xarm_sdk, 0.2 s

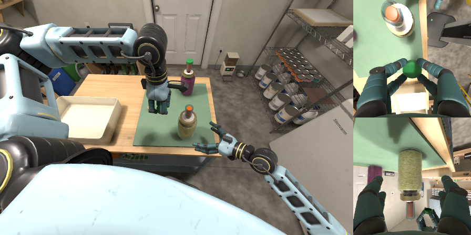R 363 -20 937, 30 84 -45, -94 34 0, 112, tips 19 -66 131, 19 66 131, -19 66 131, -19 -66 131. L 351 173 1074, 0 0 -100, -98 -18 0, 17, tips 19 16 130, 19 -17 131, -19 -18 131, -19 19 130. Base. Head 21 57. Camera 118 25 1429, 50 19 -84, 35 -94 0
right.set_servo_cartesian([363.0, -19.8, 936.6, -179.6, 63.1, -109.4])
right.set_gripper_position(850)
right.move_thumb(18.6, -65.9, 131.2)
right.move_index(18.6, 66.1, 131.1)
right.move_middle(-18.6, 66.4, 130.8)
right.move_ring(-18.6, -66.2, 130.9)
left.set_servo_cartesian([351.2, 172.8, 1074.4, 179.8, 0.3, -79.5])
left.set_gripper_position(128)
left.move_thumb(19.3, 16.2, 130.2)
left.move_index(18.6, -16.9, 130.5)
left.move_middle(-18.6, -18.0, 131.0)
left.move_ring(-18.6, 18.7, 130.5)
base.move(0.0, 0.0, 0.0)
head.move(20.6, 57.4)

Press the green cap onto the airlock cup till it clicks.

right.set_servo_cartesian([362.9, -20.0, 936.7, -179.8, 63.2, -109.5])
right.move_thumb(18.6, -65.9, 130.7)
right.move_index(18.6, 67.0, 131.1)
right.move_middle(-18.6, 67.3, 130.8)
right.move_ring(-18.6, -65.3, 131.2)
left.set_servo_cartesian([384.0, 116.5, 1102.8, 179.9, 0.0, -79.3])
left.set_gripper_position(17)
left.move_thumb(18.5, 9.4, 127.8)
left.move_index(18.6, -6.6, 127.0)
left.move_middle(-18.6, -5.0, 126.8)
left.move_ring(-18.6, 7.4, 126.6)
base.move(-0.1, -0.1, 0.0)
